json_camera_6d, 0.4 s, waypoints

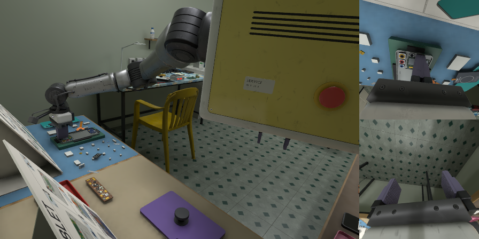R 396 99 945, -9 93 37, 91 22 -34, 94. L -477 63 899, -8 93 37, -73 -31 61, 0. Base. Camera 1310, 9 -93 -37
{"right": {"position": [0.396, 0.099, 0.945], "rotation": [0.396, -0.305, 0.866, 0.914, 0.220, -0.341], "gripper": 0.094}, "left": {"position": [-0.477, 0.063, 0.899], "rotation": [-0.680, 0.215, -0.701, -0.728, -0.309, 0.612], "gripper": 0.000}, "base": [0.000, 0.000, 0.000]}

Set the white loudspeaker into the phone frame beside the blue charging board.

{"right": {"position": [0.397, 0.098, 0.945], "rotation": [0.396, -0.305, 0.866, 0.914, 0.220, -0.341], "gripper": 0.094}, "left": {"position": [-0.429, 0.063, 0.841], "rotation": [-0.920, 0.127, -0.370, -0.390, -0.368, 0.844], "gripper": 0.026}, "base": [0.000, 0.000, 0.000]}
